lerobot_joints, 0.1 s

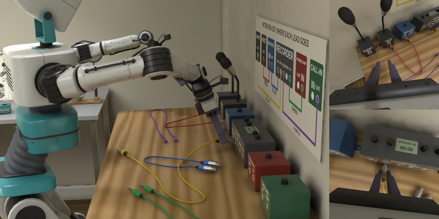R joints 107 38 -121 87 -96 64 73, 601 -273 40, 33 -14 -93, -38 -93 0, 19. L joints 86 41 -74 70 -86 63 -17, 683 189 155, 46 -45 -76, -70 -72 1, 29. Torso joints 283. Base. Camera -214 -1595 598, 39 88 -27, 91 -42 -4
{"right_j1.pos": 107.1, "right_j2.pos": 38.3, "right_j3.pos": -120.7, "right_j4.pos": 87.4, "right_j5.pos": -96.0, "right_j6.pos": 64.0, "right_j7.pos": 73.1, "right_grip.pos": 15, "left_j1.pos": 85.9, "left_j2.pos": 40.7, "left_j3.pos": -74.0, "left_j4.pos": 70.4, "left_j5.pos": -85.9, "left_j6.pos": 62.8, "left_j7.pos": -17.2, "left_grip.pos": 22, "t1.pos": 282.8, "forward.pos": 0.0, "left.pos": 0.0, "turn_left.pos": 0.0}

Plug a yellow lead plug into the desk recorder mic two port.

{"right_j1.pos": 106.8, "right_j2.pos": 38.1, "right_j3.pos": -120.8, "right_j4.pos": 86.6, "right_j5.pos": -96.8, "right_j6.pos": 63.3, "right_j7.pos": 73.2, "right_grip.pos": 0, "left_j1.pos": 85.9, "left_j2.pos": 40.5, "left_j3.pos": -74.1, "left_j4.pos": 69.9, "left_j5.pos": -85.9, "left_j6.pos": 62.9, "left_j7.pos": -17.4, "left_grip.pos": 22, "t1.pos": 282.7, "forward.pos": 0.0, "left.pos": 0.0, "turn_left.pos": 0.0}
